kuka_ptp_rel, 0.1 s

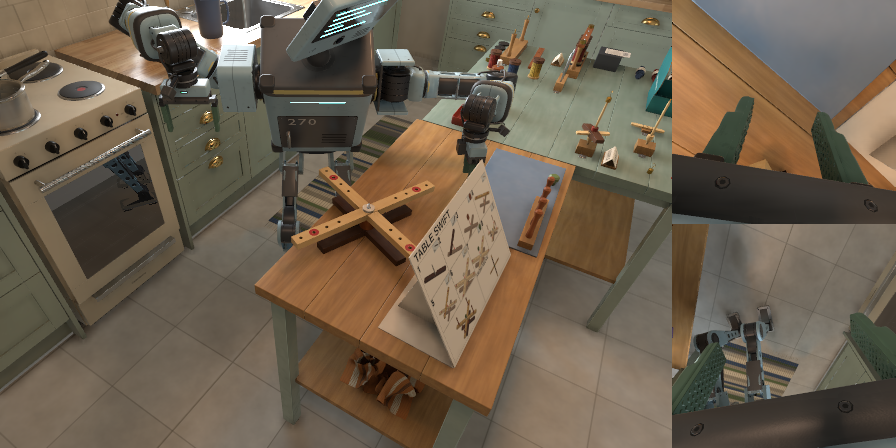R joints 26 127 31 116 132 -90 39, 386 -332 1066, 0 0 -100, 0 -100 0, 110. L joints 127 87 -81 124 -88 101 -59, 390 441 907, 4 8 -100, 100 -8 3, 52. Torso joints 314. Base. Camera 1442 -34 1661, -74 6 -67, 6 100 3

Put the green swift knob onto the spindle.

L: PTP_REL {A1 -0.93, A2 2.58, A3 0.16, A4 -1.84, A5 -0.56, A6 -0.27, A7 -1.17}
